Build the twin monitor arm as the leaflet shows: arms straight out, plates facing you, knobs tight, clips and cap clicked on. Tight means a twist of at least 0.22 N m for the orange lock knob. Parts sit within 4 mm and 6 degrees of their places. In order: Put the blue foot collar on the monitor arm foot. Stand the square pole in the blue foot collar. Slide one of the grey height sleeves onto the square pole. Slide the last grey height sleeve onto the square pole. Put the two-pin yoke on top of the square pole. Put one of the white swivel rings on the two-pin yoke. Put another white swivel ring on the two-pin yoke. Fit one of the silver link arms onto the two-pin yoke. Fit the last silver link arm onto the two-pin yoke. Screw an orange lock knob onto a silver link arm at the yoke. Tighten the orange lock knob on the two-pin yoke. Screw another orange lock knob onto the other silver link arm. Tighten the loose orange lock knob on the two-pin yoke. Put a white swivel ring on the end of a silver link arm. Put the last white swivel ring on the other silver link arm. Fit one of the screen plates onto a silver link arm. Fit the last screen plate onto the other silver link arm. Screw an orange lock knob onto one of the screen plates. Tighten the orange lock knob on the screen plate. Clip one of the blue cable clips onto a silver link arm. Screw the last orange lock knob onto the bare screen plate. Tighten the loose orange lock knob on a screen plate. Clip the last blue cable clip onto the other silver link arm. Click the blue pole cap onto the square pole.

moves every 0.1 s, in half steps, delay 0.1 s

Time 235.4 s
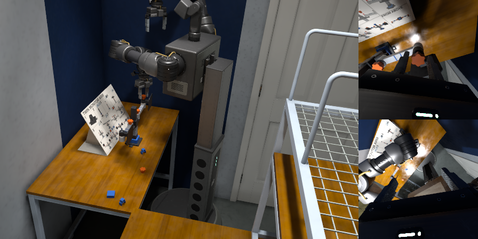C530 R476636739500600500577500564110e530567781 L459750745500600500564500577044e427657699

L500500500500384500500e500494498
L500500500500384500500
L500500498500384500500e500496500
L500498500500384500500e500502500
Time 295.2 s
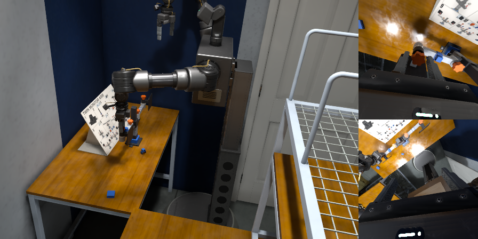C530 R491636707500600500553500585110e529567764 L439750642500600500497500600044e450654590

L502500500500386500500
L502500500500384500500
Re500498500 L500500500500382500500e500496500
L500500500500382500500
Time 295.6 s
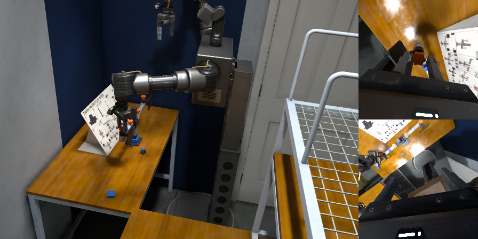C530 R491636707500600500553500585110e530568763 L439750643500600500428500570044e451657589

L498498502500384500500e500496502
L502500500500384500500
L500500500502384500500e498492502
L500502500502384500500
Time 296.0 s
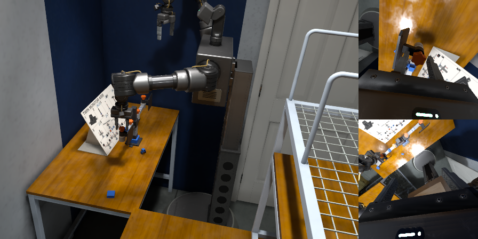C530 R491636707500600500553500585110e529567764 L439750643500600500400500499044e451657589

L500498500500388500500
L502500500500404498500e500504500
L500498500500426500460e500486502
L500500500500458500460
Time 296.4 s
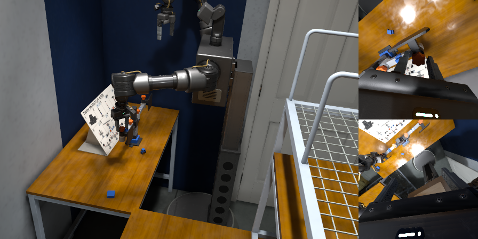C530 R491636707500600500553500585110e529567764 L439750643500600500423500436044e451657589

L500500500500482500460
L500500500500496500460
hold
hold
L500500500500508500500
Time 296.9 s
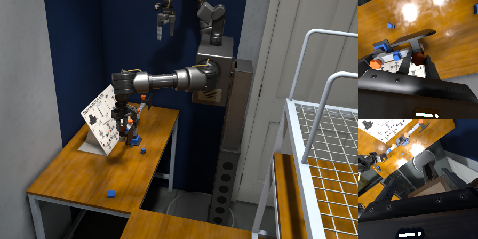C530 R491636707500600500553500585110e529567764 L439750643500600500433500426032e451656589

L500500500500542500500
L500500500500580500500e497482506
L502500500500604500500
L502500502500612500500
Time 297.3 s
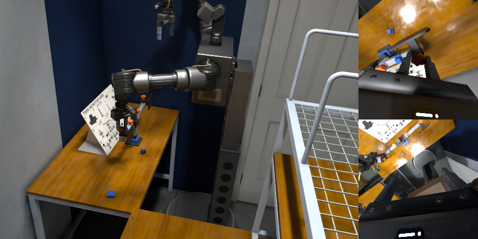C530 R491636707500600500553500585110e529567764 L439750642500600500416500445032e451654589

L502500502500614500500
L500500502500612500500e499484512
L500500502500612500500
L502500502500612500500
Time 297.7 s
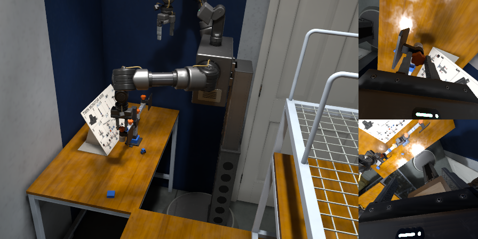C530 R491636707500600500553500585110e529567764 L439750642500600500401500517032e450651591

L502500502500612500500e499480510
L502500502500612500500
L500500502500612500500
L500500500500614500500e499482510
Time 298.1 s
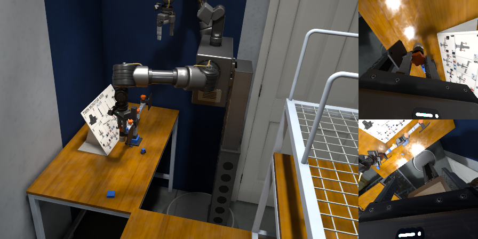C530 R491636707500600500553500585110e529567763 L439750642500600500432500573032e450647592

L500500500500612500500
L500500500500614500500
L500500500500612500500e500500500
L500500500500612500500
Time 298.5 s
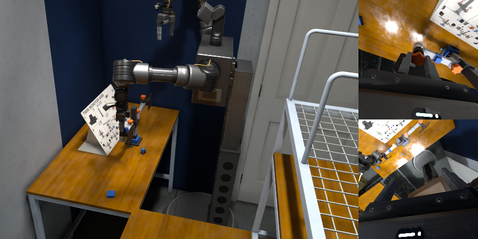C530 R491636707500600500553500585110e529567764 L439750643500600500510500600032e450644594

L500500500500612500500e500502498
L500500500500612500500e500502500
L500500500500612500500
L500500500500612500500e500498500
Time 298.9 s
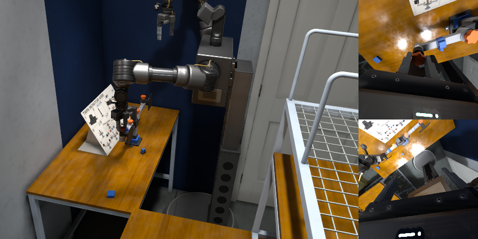C530 R491636707500600500553500585110e529567764 L439750643500600500575500566032e450644595

L500500500500614500500e500500500
L500500498500612500500
L502500498500612500500e500502498
L502500498500612500500
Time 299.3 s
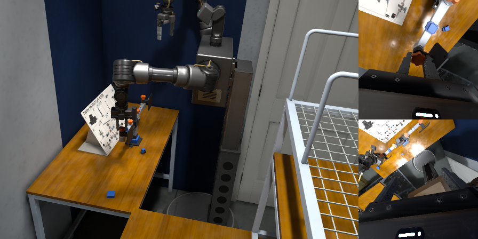C530 R491636707500600500553500585110e530567763 L439750643500600500600500497032e450644595

L500500498500612500500
L500500500500612500500
L500500500500614500500
L500500500500606500500
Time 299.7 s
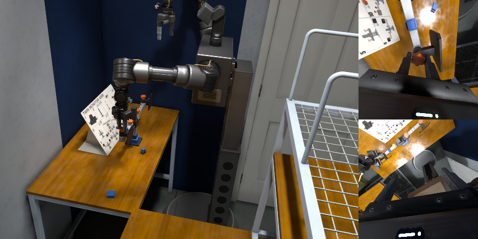C530 R491636707500600500553500585110e529567763 L439751643500600500572500430032e450643595

L500500500500570500500
L500498500500532500500
hold
hold
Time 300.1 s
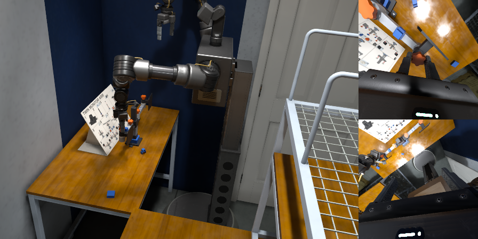C530 R491636707500600500553500585110e529567763 L439751643500600500529500404032e450641597

hold
L502500500500500500512
hold
hold
L500500500
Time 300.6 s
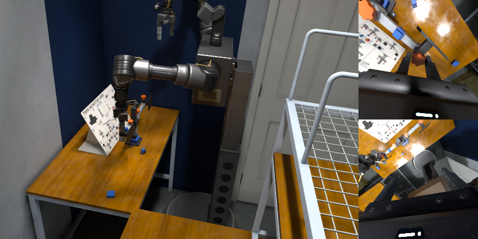C530 R491636707500600500553500585110e529567763 L439750643500600500529500404042e450641597

L500500500500476500500
L500500500500436500500
L500500500500402500500
L500500498500386500500
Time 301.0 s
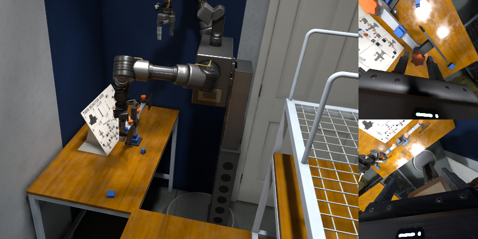C530 R491636707500600500553500585110e529567763 L439750643500600500545500411044e450642597

L500500500500384500500
L500500500500384500500
L500500500500384500500
L500500500500384500500e501518490
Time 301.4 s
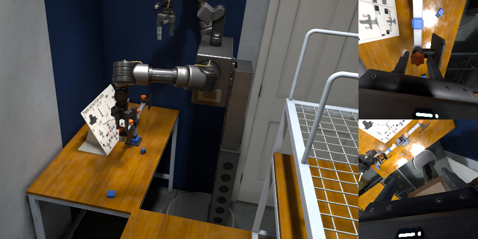C530 R491636707500600500553500585110e529567763 L439751643500600500594500466044e450646594

L500500500500384500500
L500500502500384500500
L500500500500386500500
L500500500500384500500e501514492
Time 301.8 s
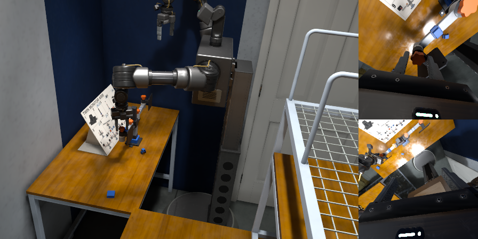C530 R491636707500600500553500585110e530567763 L439751643500600500591500542044e450650592

L500500500500384500500
L502500500500386500500
L502500500500386500500
L500498500500386500500
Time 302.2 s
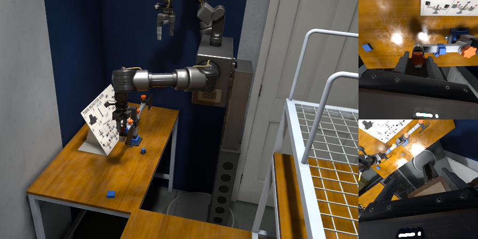C530 R491636707500600500553500585110e530567763 L439751643500600500536500593044e450653590

L500500500500384500500e500516496
L500500500500382500500
L500500500500382500500e500502500
L500500500500384500500e500492502
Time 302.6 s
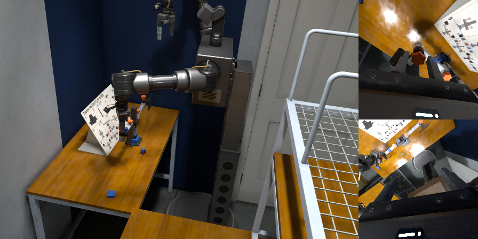C530 R491636707500600500553500585110e530568763 L439751643500600500461499592044e451657589

L500500500500386500500
L502500500500384500500
L500500500500384500500e500498500
L500500500500384500500
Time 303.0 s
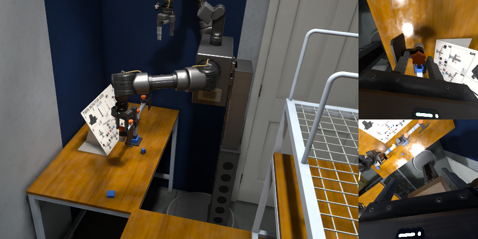C530 R491636707500600500553500585110e529567764 L439751643500600500408500539044e451657588

L500500500500384498500e500498500
L500498500500384498500e500498500
L500498500500394500500e500492500
L500500500500414500500
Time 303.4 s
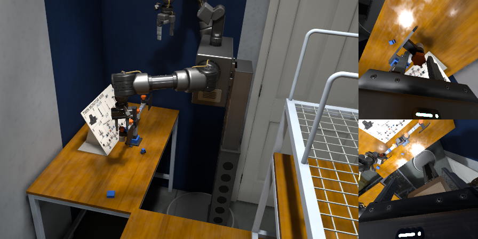C530 R491636707500600500553500585110e529567764 L439751643500600500407500463044e451657589

L502502500500442500460
L500500500500472500460e500496502
L500500500500492500460
L500498502500500500467
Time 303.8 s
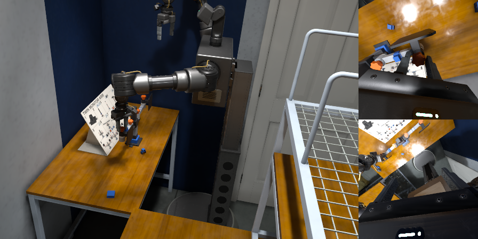C530 R491636707500600500553500585110e529567763 L439751642500600500431500427033e451657589

hold
hold
L500500500502522500500
L500500500502562500500
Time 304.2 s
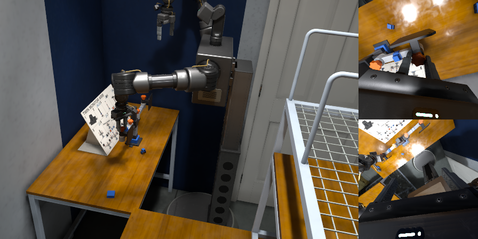C530 R491636707500600500553500585110e529567764 L439751643500600500432500427032e451656589

L500500500500596500500
L502498502500612500500
L502498500500612500500e498480504
L502500500500612500500
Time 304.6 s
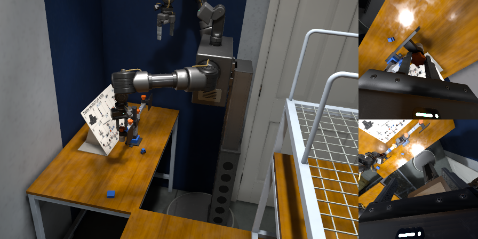C530 R491636707500600500553500585110e529567764 L439751642500600500404500472032e450654590

L502500502500614500500
L502500502500614500500e497480506
L500500502500614500500
L500500502500612500500
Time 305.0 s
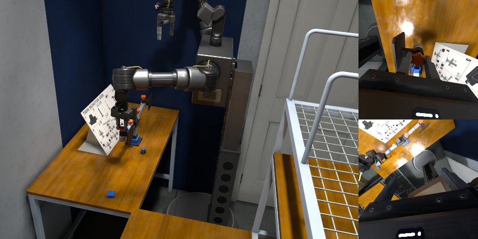C530 R491636707500600500553500585110e529567764 L439751642500600500411500545032e450651591

L500500502500612500500e499480506
L502500500500612500500
L502500500500612500500
L502498500500612500500e499476512
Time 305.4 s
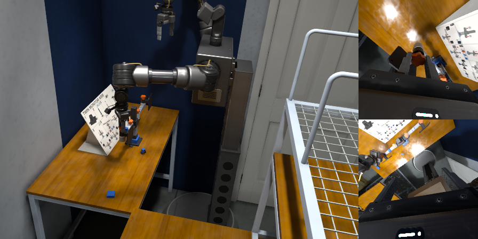C530 R491637707500600500553500585110e529567764 L439751643500600500465500594032e450647593

Re502498500 L500500500500612500500
L500500500500612500500e500492504
L500500500500612500500
L500498500500612500500e500502498
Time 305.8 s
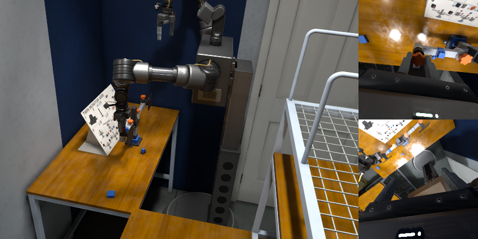C530 R491637707500600500553500585110e529567764 L439751643500600500538500592032e450644595

L500500500500614500500e501506494
L500500500500614500500
L500500498500614500500
L500498498500614500500e500502496
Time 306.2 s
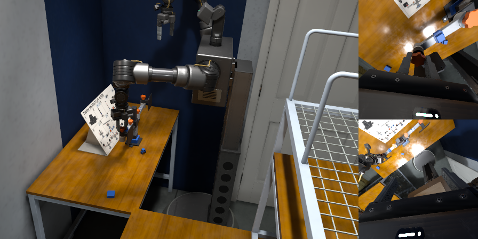C530 R491636707500600500553500585110e530567763 L439751643500600500591500542032e450645595

L500498498500604500500
L500500498500586500500
L500500498500570500500
L500498498500564500500e500504496
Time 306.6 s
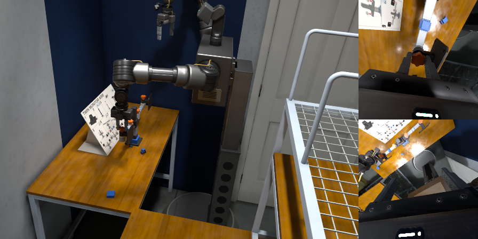C530 R491636707500600500553500585110e529567764 L439751643500600500597500475032e450644595

L500498500500550500500
L500500498500528500500e501512492
hold
hold
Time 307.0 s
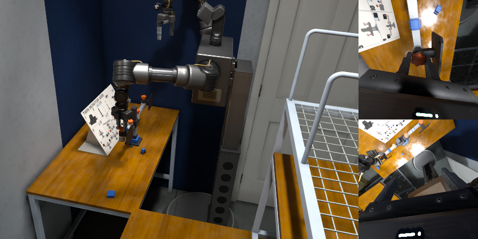C530 R491636707500600500553500585110e530567764 L439751643499600500584501445032e450645594

L502498498
L502498498498504498500
L502498498498512500500
L502500498500520500500
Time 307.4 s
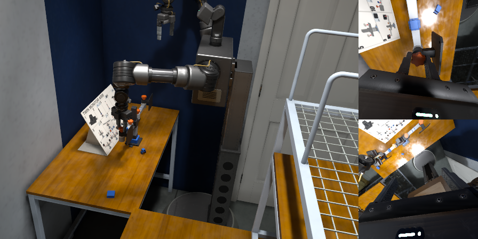C530 R491636707500600500553500585110e530567763 L439751643499600500583501445032e450646594

L502500498500518500500
hold
hold
hold
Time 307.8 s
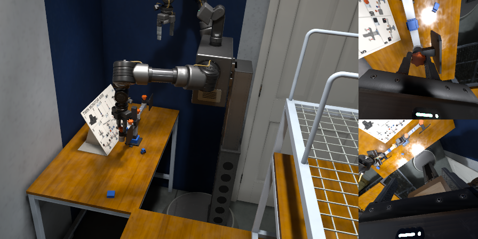C530 R491636707500600500553500585110e530567763 L438751643499600501579501438032e450645594

L504498498498504498510
hold
hold
hold
